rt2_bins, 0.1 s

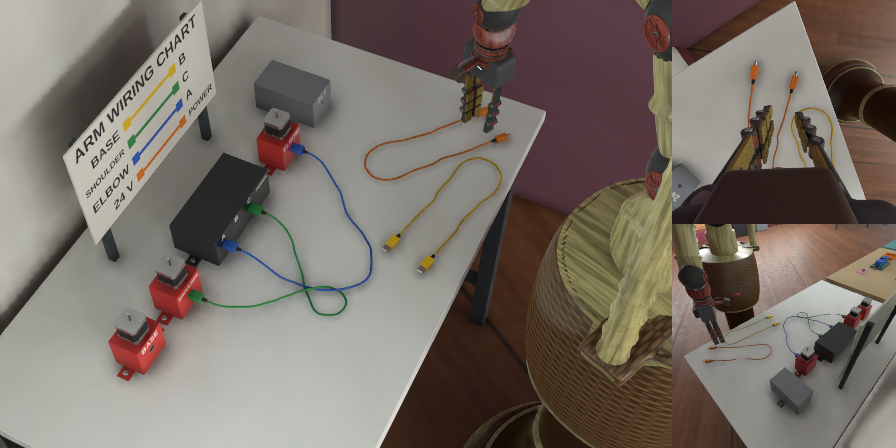R 532 -152 907, 0 1 -100, -100 3 0, 36. Base. Camera -297 932 2338, 46 -39 -80, -66 -75 -1

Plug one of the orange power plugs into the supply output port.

0 123 120 127 128 128 114 186 128 128 128
